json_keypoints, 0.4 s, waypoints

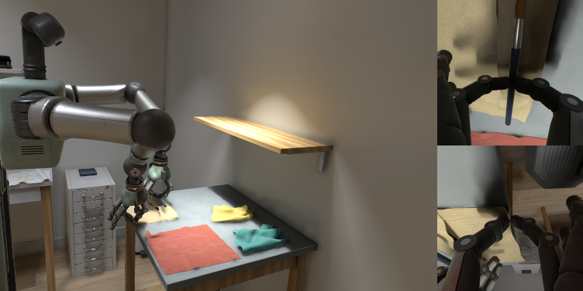R 352 -108 24, 4 31 -95, -100 -1 -4, 0, tips 0 -10 146, 23 78 145, 0 7 148, -23 78 145. L 469 10 41, -5 0 -100, 99 9 -5, 4, tips 0 14 128, 23 -80 145, 0 -7 130, -23 -84 143. Base. Camera 162 -1187 560, 42 88 -22, 91 -42 7
{"right": {"points": [347.5, -145.6, 138.5, 362.0, -108.2, 24.9, 342.0, -108.4, 24.0], "thumb": [0.0, -9.5, 145.6], "index": [23.0, 77.5, 145.4], "middle": [0.0, 7.0, 148.0], "ring": [-23.0, 77.5, 144.8]}, "left": {"points": [475.0, 10.2, 160.7, 480.4, 10.9, 40.2, 456.7, 8.9, 41.5], "thumb": [0.0, 14.1, 128.5], "index": [23.0, -79.6, 144.7], "middle": [0.0, -7.4, 130.5], "ring": [-23.0, -84.1, 143.0]}, "base": [0.0, 0.0, 0.000]}

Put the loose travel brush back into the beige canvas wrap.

{"right": {"points": [348.5, -148.3, 138.0, 362.3, -108.2, 25.3, 342.3, -108.3, 24.6], "thumb": [0.0, 18.6, 129.1], "index": [23.0, 77.4, 145.5], "middle": [0.0, -33.2, 118.2], "ring": [-23.0, 78.3, 144.5]}, "left": {"points": [438.2, 11.3, 151.9, 440.4, 11.8, 31.5, 420.5, 9.6, 32.8], "thumb": [0.0, 10.8, 126.6], "index": [23.0, -79.4, 144.8], "middle": [0.0, -1.6, 127.3], "ring": [-23.0, -88.7, 139.7]}, "base": [0.2, 0.0, 0.000]}
